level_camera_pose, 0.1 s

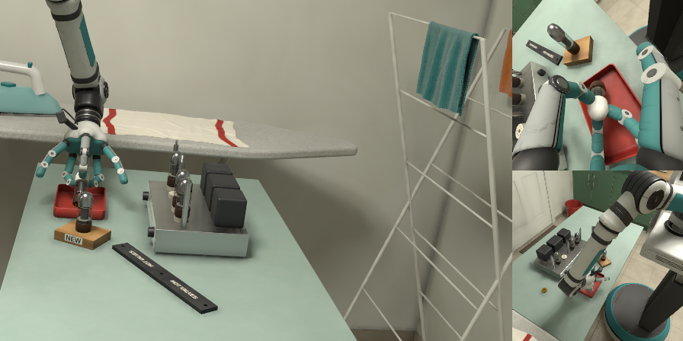R -316 541 1567, 13 68 -72, -13 73 67, 24, tips 0 -20 132, 89 -30 145, 12 17 132, -12 16 132, -89 -29 145. Camera 603, 4 28 96, 99 -14 0
R421635642513568428487573567024t500500500i500500500m500500500r500500500l500500500

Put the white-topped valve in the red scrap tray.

R421637642514568428488573567009t500515489m490487489r509488490l500499500
